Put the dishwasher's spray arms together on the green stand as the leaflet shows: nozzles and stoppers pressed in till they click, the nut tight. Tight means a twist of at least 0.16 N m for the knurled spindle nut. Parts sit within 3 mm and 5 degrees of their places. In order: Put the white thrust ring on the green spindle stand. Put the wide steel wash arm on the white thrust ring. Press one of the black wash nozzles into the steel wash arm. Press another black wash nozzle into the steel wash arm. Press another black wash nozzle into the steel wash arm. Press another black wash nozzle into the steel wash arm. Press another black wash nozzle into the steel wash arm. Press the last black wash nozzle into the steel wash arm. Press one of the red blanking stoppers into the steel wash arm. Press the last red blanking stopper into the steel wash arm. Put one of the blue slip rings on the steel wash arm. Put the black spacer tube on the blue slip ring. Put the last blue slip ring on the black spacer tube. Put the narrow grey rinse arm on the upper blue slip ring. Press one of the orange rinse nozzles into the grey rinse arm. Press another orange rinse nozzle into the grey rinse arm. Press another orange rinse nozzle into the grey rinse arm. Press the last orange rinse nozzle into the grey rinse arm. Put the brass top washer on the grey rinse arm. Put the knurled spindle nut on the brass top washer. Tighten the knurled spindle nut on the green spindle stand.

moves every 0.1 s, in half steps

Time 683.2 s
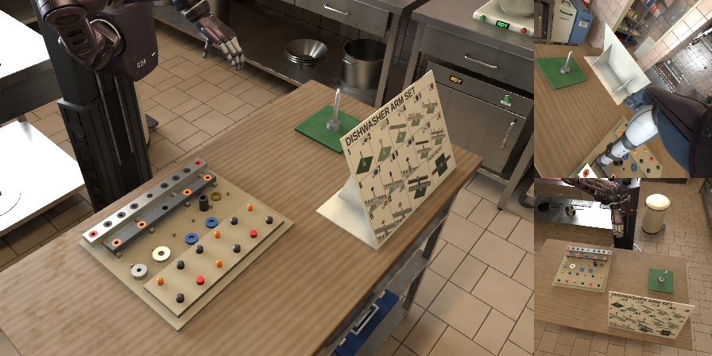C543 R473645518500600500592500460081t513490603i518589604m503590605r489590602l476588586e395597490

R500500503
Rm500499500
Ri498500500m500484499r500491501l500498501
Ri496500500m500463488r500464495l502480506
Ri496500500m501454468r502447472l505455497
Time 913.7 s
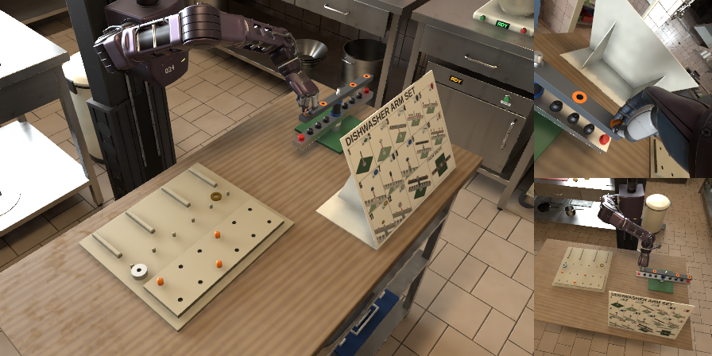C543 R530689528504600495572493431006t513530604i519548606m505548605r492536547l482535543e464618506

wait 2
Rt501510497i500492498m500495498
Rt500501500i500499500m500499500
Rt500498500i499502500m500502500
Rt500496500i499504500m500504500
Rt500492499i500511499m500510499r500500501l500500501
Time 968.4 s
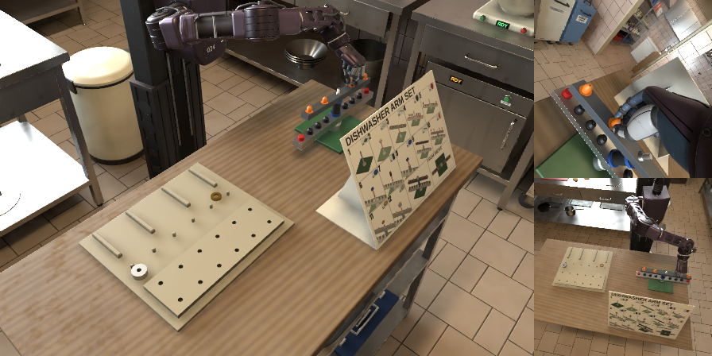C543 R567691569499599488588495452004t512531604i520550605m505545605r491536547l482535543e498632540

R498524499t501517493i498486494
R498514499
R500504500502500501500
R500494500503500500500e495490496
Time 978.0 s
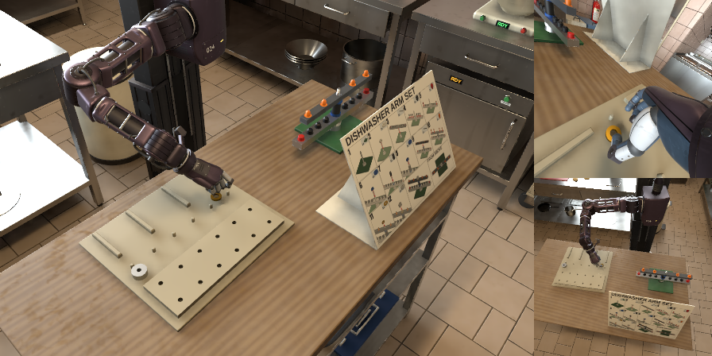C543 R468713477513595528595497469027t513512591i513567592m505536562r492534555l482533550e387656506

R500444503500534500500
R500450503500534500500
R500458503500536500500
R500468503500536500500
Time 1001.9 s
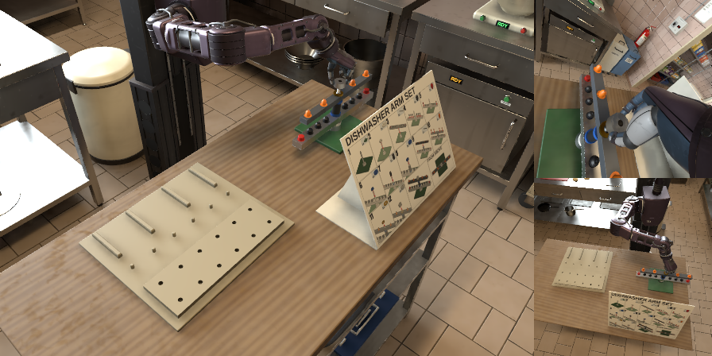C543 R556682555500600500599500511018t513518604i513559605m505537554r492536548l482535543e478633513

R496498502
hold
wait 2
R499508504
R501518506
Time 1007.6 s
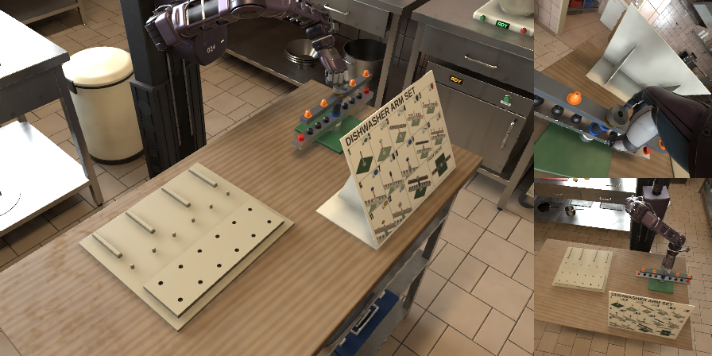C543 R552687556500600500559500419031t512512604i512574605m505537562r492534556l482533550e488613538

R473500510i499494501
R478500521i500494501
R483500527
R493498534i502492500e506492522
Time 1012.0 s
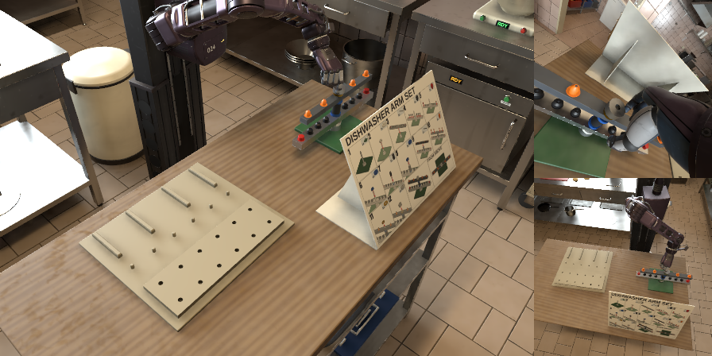C543 R549687557500600500559500419030t512511604i511572605m505537562r492534556l482533550e488613537

R488500531i502492500
R496498536i502491500
R509498539i503491500
R523500534i503493500
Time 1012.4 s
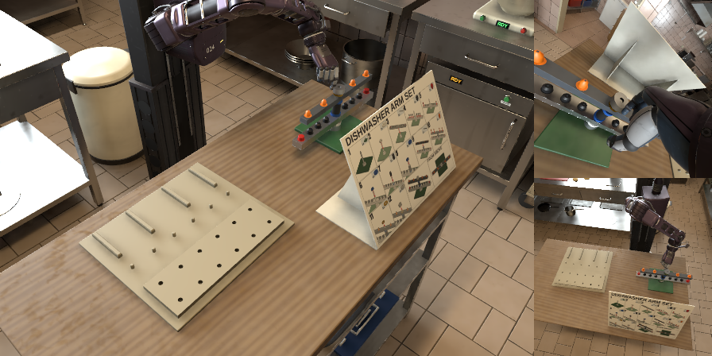C543 R547687562500600500559500419026t512511604i511564605m505537562r492534556l482533550e489613540

R531502522
R531502508
R530502497i501504500
R524500488i500505500
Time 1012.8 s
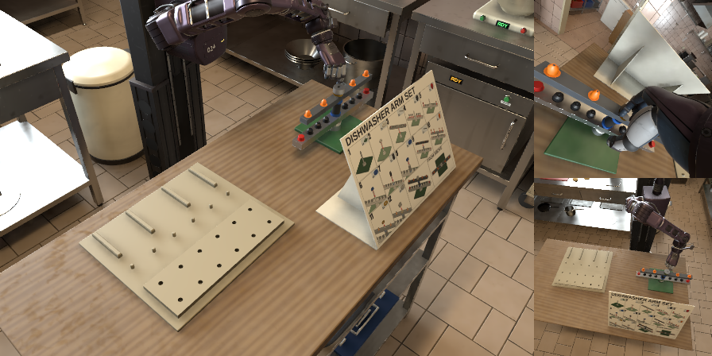C543 R553687564500600500559500419024t512512604i514559605m505537562r492534556l482533550e492615543

R517500480i500507501
R511500471i499509501
R502500467i498511501
R489500467i498511500
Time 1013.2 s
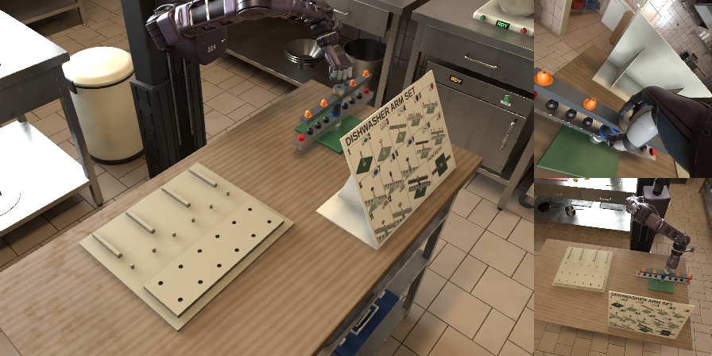C543 R556687561500600500560500420026t512512604i516563605m505537562r492534556l482533550e492616540

R477500471i498509500
R468500479i498503500
R467498494i497498500
R471500506i497497500e490484497
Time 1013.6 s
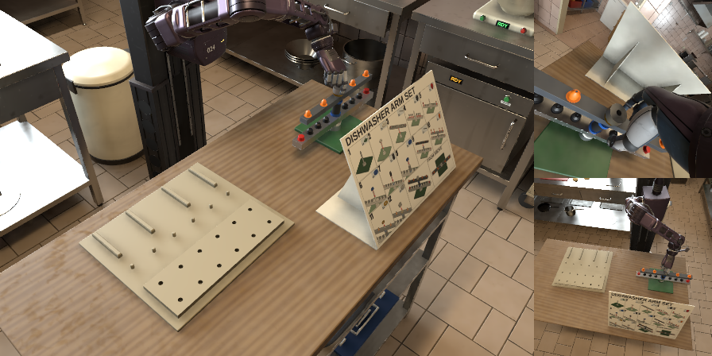C543 R551687556500600500559500419031t512512604i513574605m505537562r492534556l482533550e488615536

R477500511i498495500
Ri500494500
Ri501494500
Ri501493500
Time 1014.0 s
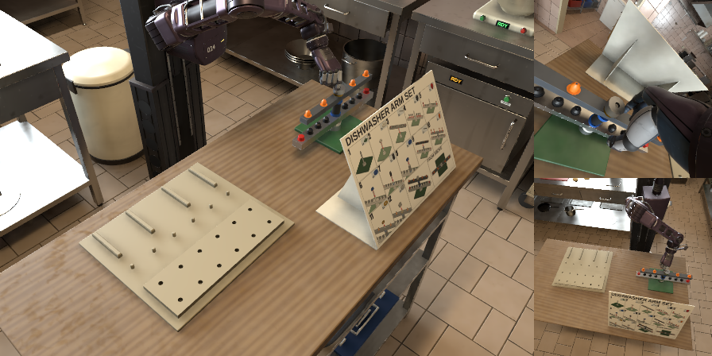C543 R548687557500600500559500419030t512511604i511571605m505537562r492534556l482533550e488613536

Ri502493500
R499498509i502493500
R494500518i502493500
R492500529i502493500
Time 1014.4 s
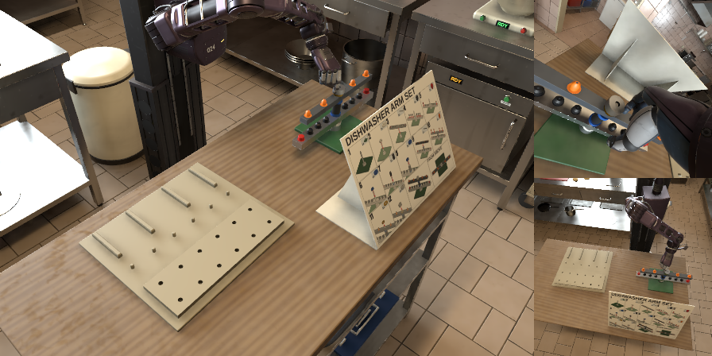C543 R547687558500600500559500419029t512511604i511569605m505537562r492534556l482533550e488613537

R496500536i503492500
R505500538
R517500534i503495500
R524502525i502499500
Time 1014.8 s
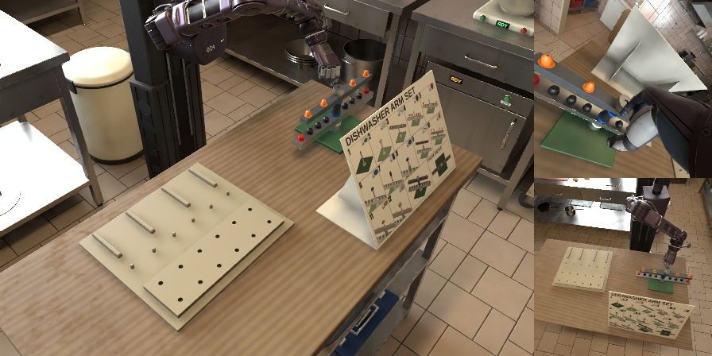C543 R549687564500600500559500419024t512512604i514560605m505537562r492534556l482533550e490613540

R528502513i501502500
R528500503i499505500
R525498493i499507500
R522500484i498509501
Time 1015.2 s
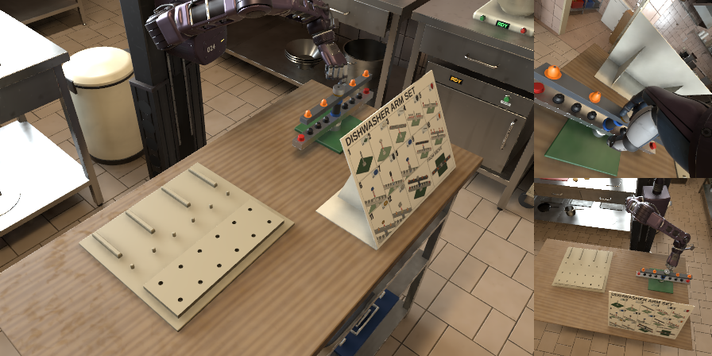C543 R554687564500600500559500419025t512512604i514561605m505537562r492534556l482533550e492615543

R516500474i498508501
R509500470i498509501
R502500477i498509500
hold
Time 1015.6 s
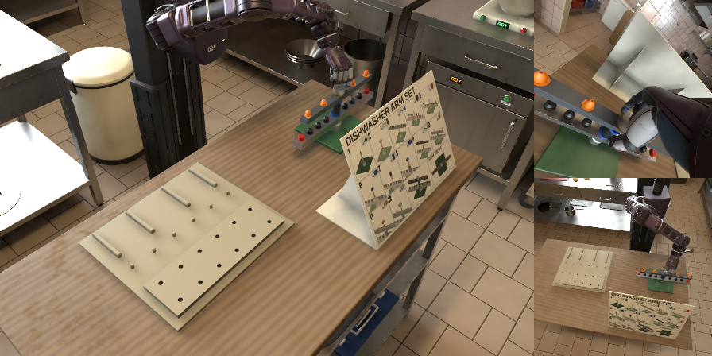C543 R556687560500600500560500420029t512512604i513569606m505537562r492534556l482533550e492617540

R494500495i498504499
hold
Ri498499500
Ri498498500
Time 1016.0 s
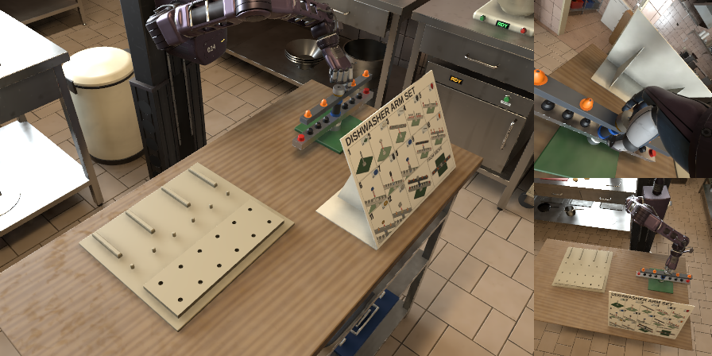C543 R556687560500600500559500420030t512511604i512572605m505537562r492534556l482533550e492617540

R491498491i498497500
R484500481i499496500
R476500475i499495500e483488483
R471500482i499494500
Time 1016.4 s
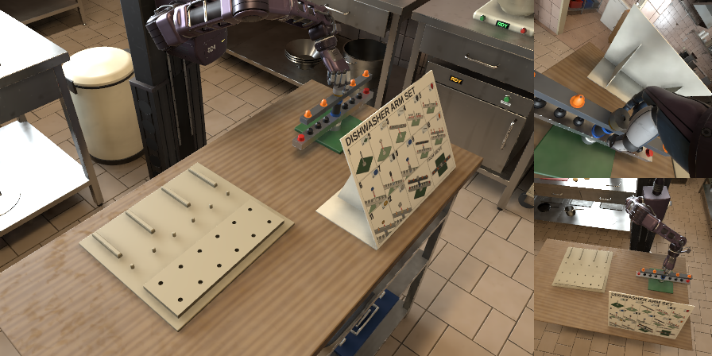C543 R553688556500600500559500420030t512511604i511571605m505537562r492534556l482533550e490616538

R485498489i500493500
R512498494i501494499
R525500496i501495499
Ri501497500
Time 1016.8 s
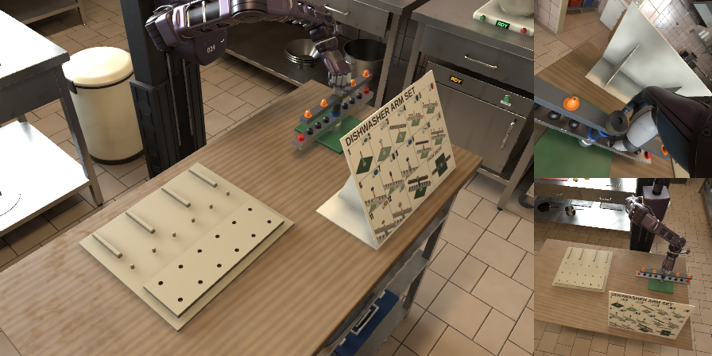C543 R555688555500600500559500419026t512511604i512564605m505537562r492534556l482533550e490616537

Ri501500500
Ri500502501
Ri500503500
hold
Rt500497501i501505501m500500505
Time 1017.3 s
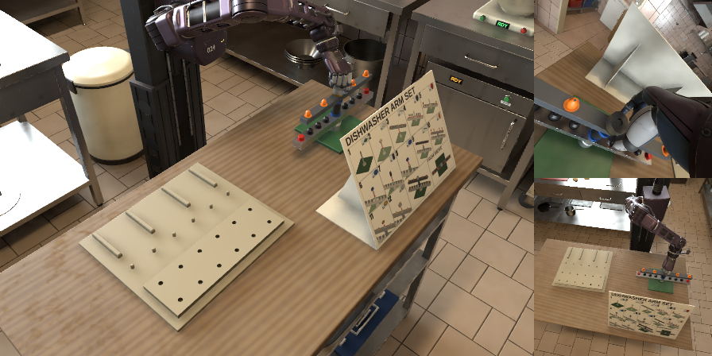C543 R555688555500600500559500419027t512512604i512566605m505537562r492534556l482533550e490616537

Rt500490501i503511502m499505521
Rt500483500i504518500m499525537
Rt500482498i503516498m500545535
Ri502511498m501542520
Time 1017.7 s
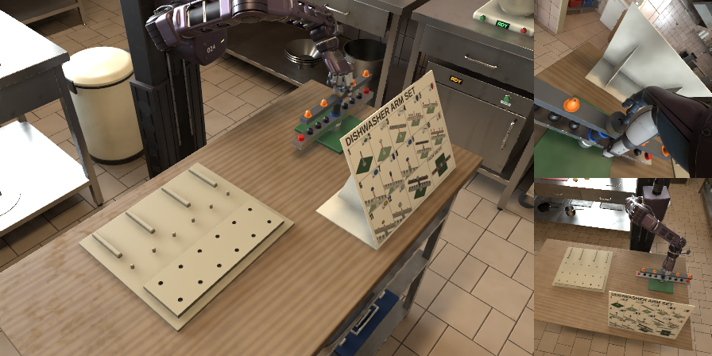C543 R555687555500600500559500419061t512495605i516584606m505553596r492534556l482533550e490616537

Ri504505499m501536509
Rm501537504
Rm500535501
Rt500505501i500496501m500498499
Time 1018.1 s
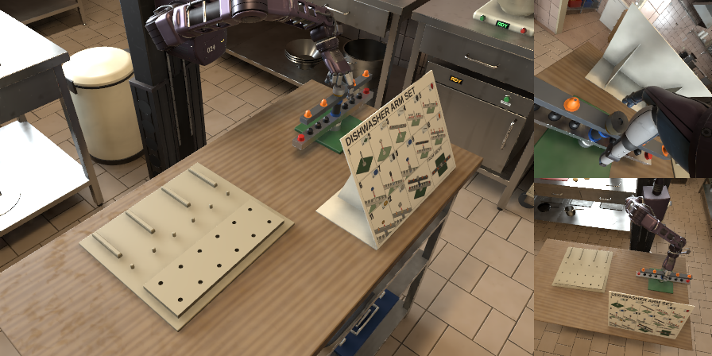C543 R555688554500600500559500419081t512490603i520589604m506594605r492534556l482533550e490616537

R499496504t500516501i500486501m500484501
R500496507500498500500i500486501
R501498506500468500500t500511500i500489500m500487500
R499500504500432500500i500491500m500488500e472512440
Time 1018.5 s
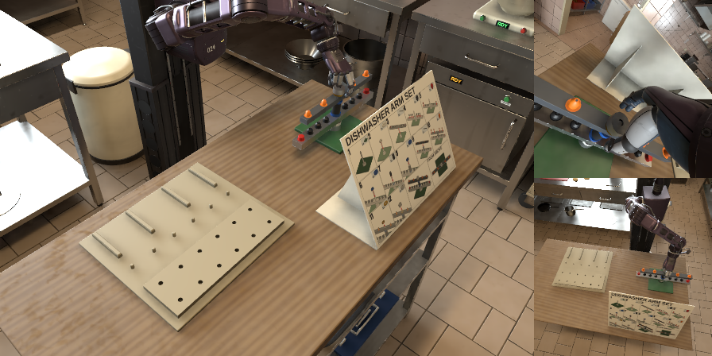C543 R556687555500600500565500424057t512505605i520574606m506577605r492534556l482533550e489617536

R497500500500406500500t500506500i500496500m500493500
R496500499500400500500i500496500m500495500
R496498502501400498500t500504500i500499500m500499500
R496498505501398498500t500501500i500498500m500498500
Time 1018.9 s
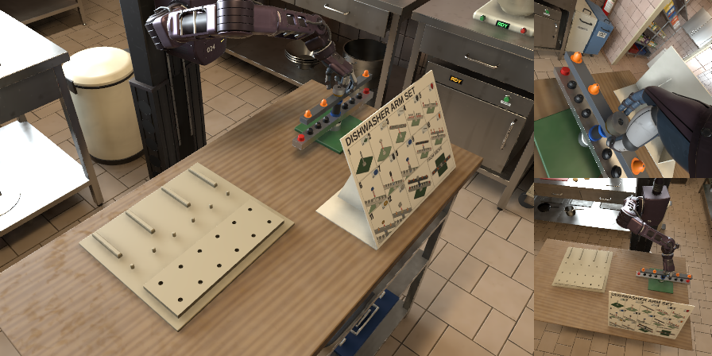C543 R555688555499600500598501479045t512511605i520568606m506569605r492534556l482533550e481621521

R499498504501400498500t501505499i500497499m500497499
R502500501500406500500t501500500i500499500m500499500
R502500501500406500500t500499500e496586465
R500500500501402498500i500501500
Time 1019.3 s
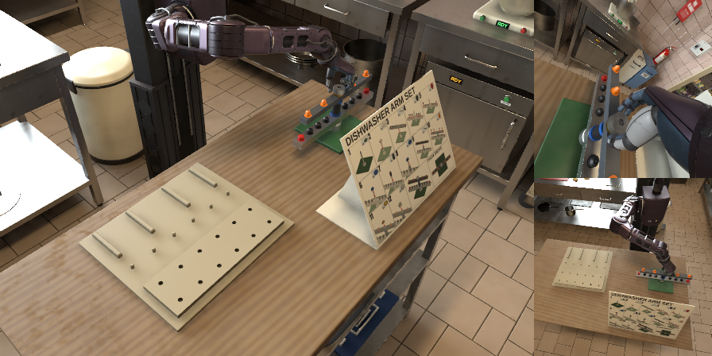C543 R555687555499600499590501544042t513512604i520567606m506567605r492534556l482533550e477632513

R499500502501398498500
R499498502500398500500e538556525
R499500504500398500500e557532548
R499500504500398500500e561508566
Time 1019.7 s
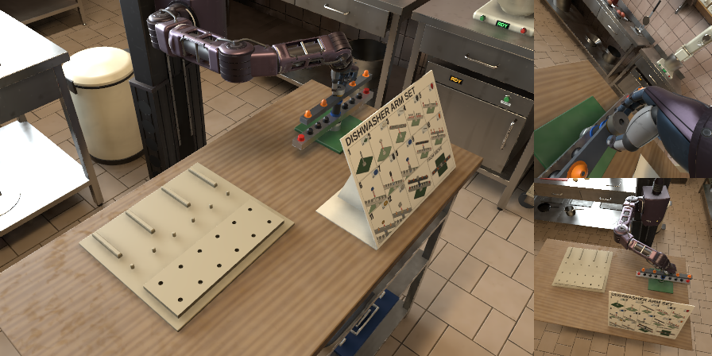C543 R555687554500600500541500591043t513511604i520567605m506568605r492534556l482533550e484645516

R499500504500422500500
R500498503498460499500
hold
hold
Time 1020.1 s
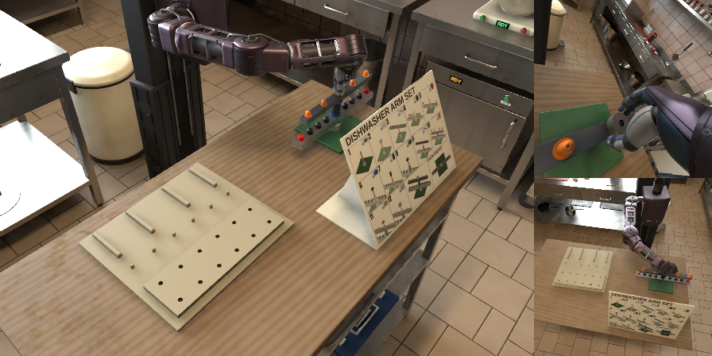C543 R555688555500600501506499600043t513511604i520567605m506568605r492534556l482533550e491645524

hold
Rt500505500i500495500m500495500
hold
Rt500505500i500495500m500495500
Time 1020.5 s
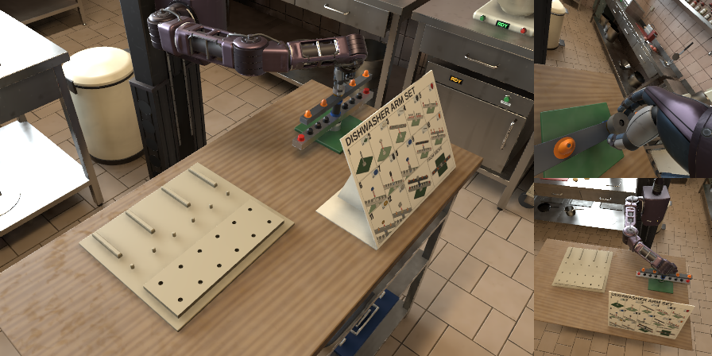C543 R555688555500600500507500600036t513515604i520564605m505564605r492534556l482533550e491645524

Rt500504500i500495500m500495500
Rt500504500i500495500m500495500
Rt500504500i500495500m500499500
Rt500505499i500498500m500497499
Rt501515496i499494498m500492497r500500498l500500498
Rt501519495i499491498m499490497l501500498
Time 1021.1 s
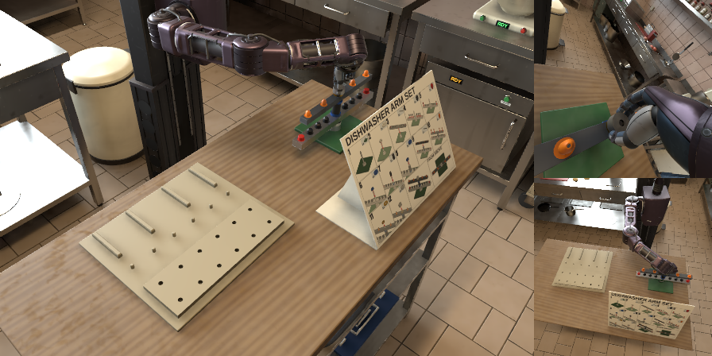C543 R555688555500600500507500600028t513519604i520559605m506560605r492534554l482533549e491645524

Ri499491498r500500497
R498498503500508500500i499490498m500489497l501501498e491492491
R500498503500542500500t501518495r500500498e469484465
R500498503500578500500r500500498l500500498
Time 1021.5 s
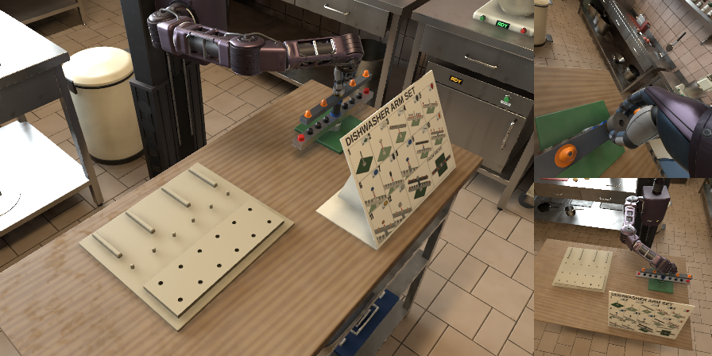C543 R555688555500600500524500597027t513519604i521558605m506560605r492534552l483534547e489644521

R499498502500598500500t501520494r500500498l500500498e439458444
R499498502501600498500t502522494i498489497m499488496r500500498
R500498503501600498500t502524492i498488496m499486495r500500498l500500498e461418486
R499498504501596498500t503526491i497487496r500500498
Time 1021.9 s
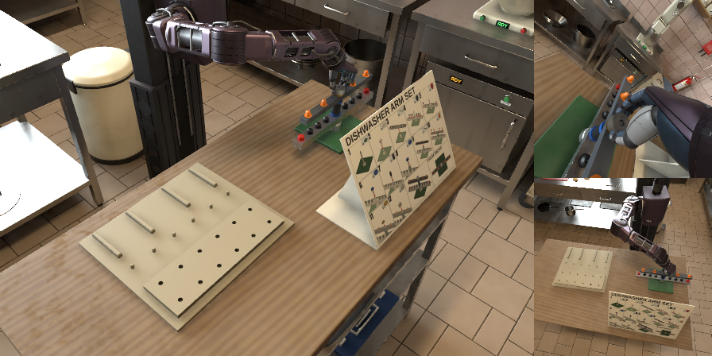C543 R555688555500600500580500559027t513519604i521558605m506560606r492533549l482533544e479633514

R499498504500590500500r500501498l500501499e493374557
R500498503500582500500l500501499
R500498500500582500500e513400591
R500498500500582500500t502519495i499491498m499489496r499501499l500501499e514450562
